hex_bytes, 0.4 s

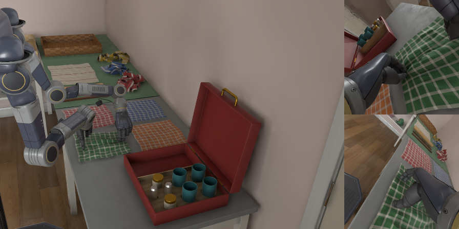R -383 925 1412, 0 100 -1, -34 1 94, 73, tips 15 3 125, 24 91 125, 6 90 125, -10 40 66, -22 39 60. L -205 936 1475, 0 100 0, -33 0 94, 0, tips 17 -43 124, 23 -56 124, 6 -48 126, -10 -43 56, -22 -41 51. Base. Camera 952, 3 47 88, 100 -5 0

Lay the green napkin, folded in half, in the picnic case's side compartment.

7F08088248008008003DF800800800800800800800800800800800800800800800800800800800800800FFF800800800800800800800800800800800800800800800800800800
